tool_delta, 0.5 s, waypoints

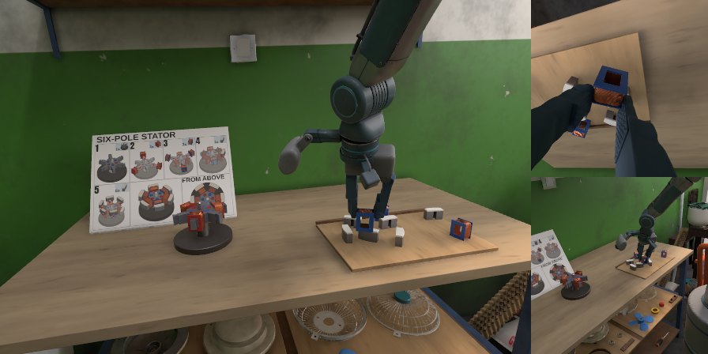R 181 232 549, 11 94 33, -94 -2 35, 32. Base. Camera 344, -1 27 96, 100 5 0

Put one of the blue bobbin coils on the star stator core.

R465680495483506489468 B500500500
